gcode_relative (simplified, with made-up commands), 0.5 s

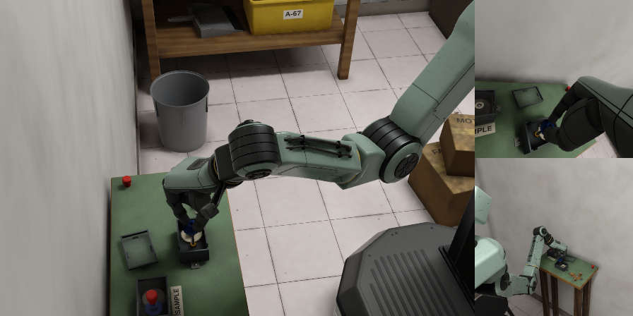R 721 125 87, 0 0 -100, 66 -75 0, 0, tips 19 42 148, 22 71 150, 8 53 81, -13 50 72. Base. Camera 784 837 932, -15 -70 -69, -98 21 0

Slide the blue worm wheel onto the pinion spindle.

G91 G1 X-1.3 Y0.4 Z-3.8 A0.0 B0.0 C0.0 S0.0
